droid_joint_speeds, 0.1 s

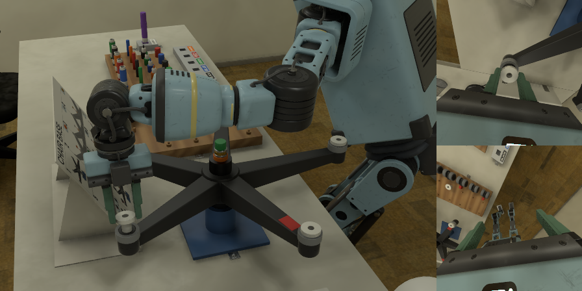R joints 140 35 -73 101 -60 115 -104, 402 -159 455, 0 0 -100, 0 -100 0, 110. L joints 120 109 -92 73 79 -96 -78, 185 800 187, -12 9 -99, -66 -75 1, 36. Torso joints 432. Base. Camera -366 1385 803, 44 -73 -52, -86 -52 0

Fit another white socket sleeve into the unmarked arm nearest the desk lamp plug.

[-0.05, 0.01, -0.02, 0.03, -0.02, -0.03, 0.00, 0.00, 0.35, 0.05, -0.25, -0.10, 0.05, 0.03, -0.14, 0.73, 0.013, 0.000, 0.000, 0.00]
